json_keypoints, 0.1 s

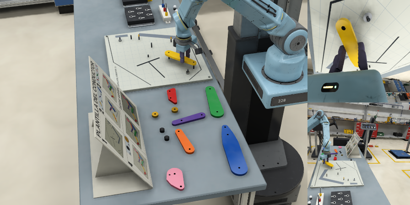R -127 -375 54, 0 -2 -100, 69 -73 2, 32. Base. Camera 1344 -707 1061, -76 10 -64, 17 98 -5
{"arm": {"points": [-127.4, -372.1, 174.4, -145.2, -356.0, 54.0, -109.7, -393.7, 54.8]}, "base": [0.0, 0.0, 0.000]}

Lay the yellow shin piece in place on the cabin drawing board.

{"arm": {"points": [-128.6, -370.8, 173.4, -136.4, -365.4, 53.3, -122.5, -380.1, 53.5]}}
